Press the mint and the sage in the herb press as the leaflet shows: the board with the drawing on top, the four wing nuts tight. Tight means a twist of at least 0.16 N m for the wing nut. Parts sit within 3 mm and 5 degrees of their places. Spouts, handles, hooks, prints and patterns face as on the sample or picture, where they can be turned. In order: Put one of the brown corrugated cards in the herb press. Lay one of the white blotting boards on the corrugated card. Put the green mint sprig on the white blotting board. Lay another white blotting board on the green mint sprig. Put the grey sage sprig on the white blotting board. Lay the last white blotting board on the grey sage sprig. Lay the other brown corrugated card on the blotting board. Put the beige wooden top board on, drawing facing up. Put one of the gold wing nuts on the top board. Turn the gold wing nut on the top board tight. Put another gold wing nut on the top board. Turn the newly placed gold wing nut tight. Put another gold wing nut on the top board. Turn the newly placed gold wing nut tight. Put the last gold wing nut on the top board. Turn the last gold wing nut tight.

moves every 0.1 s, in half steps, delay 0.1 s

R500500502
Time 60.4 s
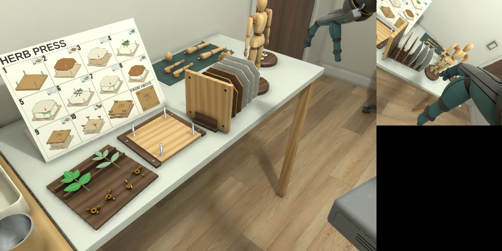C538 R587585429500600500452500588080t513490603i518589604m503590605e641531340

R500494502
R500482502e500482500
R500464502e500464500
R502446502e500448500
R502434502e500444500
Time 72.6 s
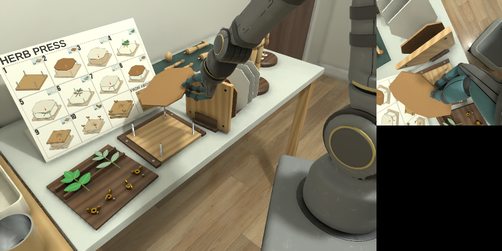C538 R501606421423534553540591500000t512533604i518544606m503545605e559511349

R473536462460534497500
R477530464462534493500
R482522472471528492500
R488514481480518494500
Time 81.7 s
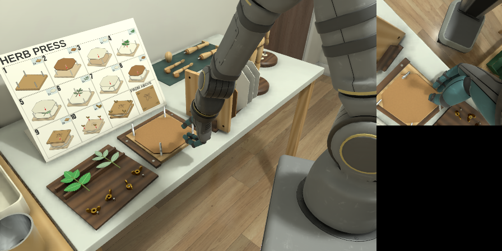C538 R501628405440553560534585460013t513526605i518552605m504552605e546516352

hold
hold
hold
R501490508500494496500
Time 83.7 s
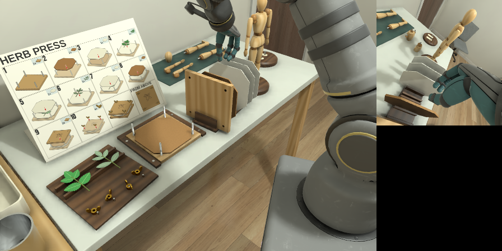C538 R530599453487599500575510566013t513526605i518552605m504552605e541522363

R522512546502468478500
R512506525
hold
R500500504502496498500
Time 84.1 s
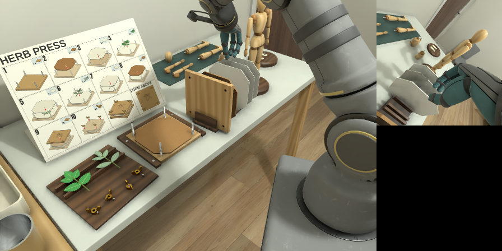C538 R534600461500600499563501578013t513526605i518552605m504552605e540526368

R500500500
hold
hold
hold
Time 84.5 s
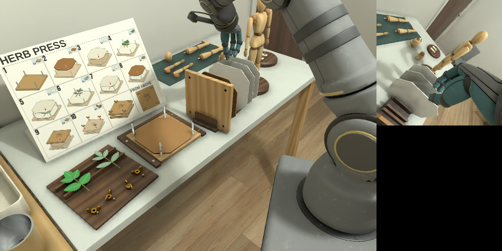C538 R534600461501600500562500579013t513526605i518552605m504552605e540526368

hold
R498500500
hold
R498498500
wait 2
R500504500
R500510500
R500520500
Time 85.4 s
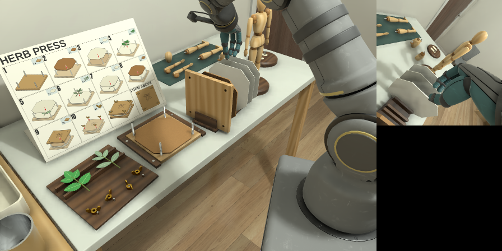C538 R534601461500600500562500579013t513526605i518552605m504552605e540526367

R500528500
R500538500500502502500
R502542500
R502542500
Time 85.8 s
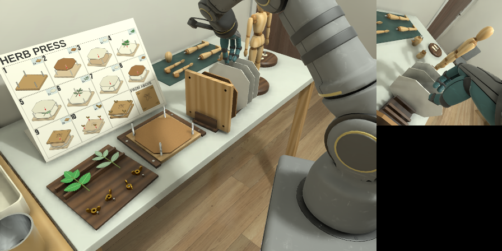C538 R534605461500600500562500578013t513526605i518552605m504552605e539527368

R502536500
R502526500
R500516502
hold
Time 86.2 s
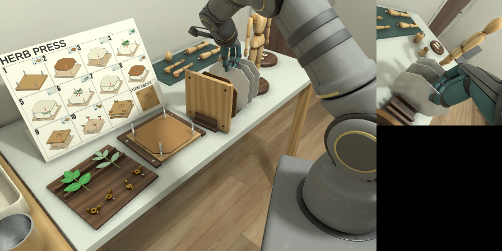C538 R534611461500600500562500578013t513526605i518552605m504552605e537529370

R500504500
hold
hold
hold
Rt500505500i500495500m500495500
